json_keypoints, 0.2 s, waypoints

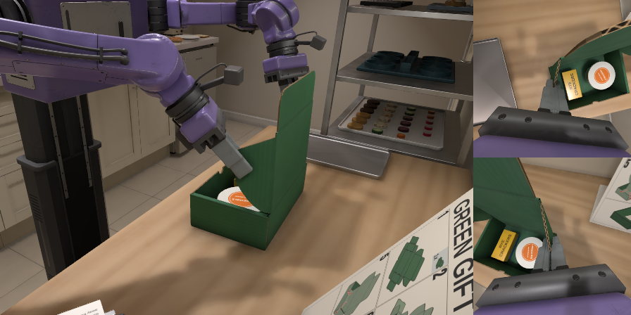R 607 -143 168, 55 33 -77, 52 -85 1, 6. L 585 126 190, 34 -12 -93, -34 -94 -1, 2. Base. Camera 868 -621 443, -45 79 -43, 86 51 4
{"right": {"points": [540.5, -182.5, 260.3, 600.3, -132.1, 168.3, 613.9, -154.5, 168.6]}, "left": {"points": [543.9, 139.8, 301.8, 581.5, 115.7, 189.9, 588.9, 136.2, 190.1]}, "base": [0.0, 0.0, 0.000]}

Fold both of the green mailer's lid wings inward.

{"right": {"points": [521.3, -143.2, 255.5, 597.5, -117.0, 166.0, 601.7, -136.6, 166.2]}, "left": {"points": [535.8, 110.2, 296.2, 580.2, 99.8, 184.8, 580.5, 119.8, 184.8]}, "base": [-0.1, 0.0, 0.000]}
